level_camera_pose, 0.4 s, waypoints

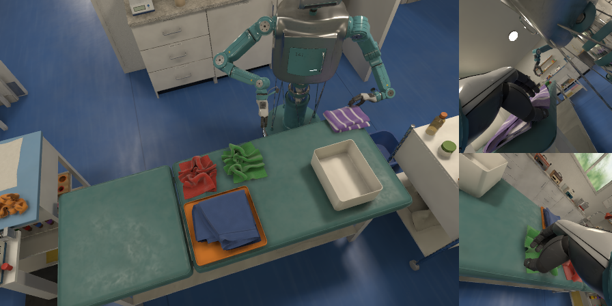R 101 1407 1105, 0 99 -10, -7 -10 -99, 27, tips 15 26 124, 21 68 125, 4 68 125. L 667 1538 1314, -74 64 -22, 61 77 18, 41, tips 15 -19 125, 21 -75 126, 4 -75 126. Base. Camera 2253, -6 84 54, 100 7 0
R525852526500599490493490401027t500500500i500500500m500500500 L667885579426564478561577518041t500500500i500500500m500500500 B500500500

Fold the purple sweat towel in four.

L666884578426564478562577518027t500495500i500506500m500505499
